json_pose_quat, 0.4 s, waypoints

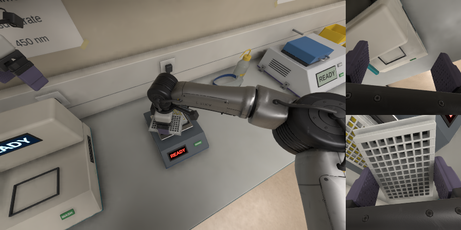R 473 114 166, 0 0 -100, -99 -11 0, 81. L 378 463 380, 0 0 -100, 0 -100 0, 94. Base. Camera 228 19 609, 53 15 -84, 27 -96 0
{"right": {"position": [0.473, 0.114, 0.166], "rotation": [0.001, -0.746, 0.666, 0.001], "gripper": 0.081}, "left": {"position": [0.378, 0.463, 0.380], "rotation": [0.000, 1.000, 0.001, 0.000], "gripper": 0.094}, "base": [0.000, 0.000, 0.000]}

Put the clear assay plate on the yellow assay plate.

{"right": {"position": [0.492, 0.113, 0.166], "rotation": [-0.002, -0.810, 0.587, -0.003], "gripper": 0.071}}
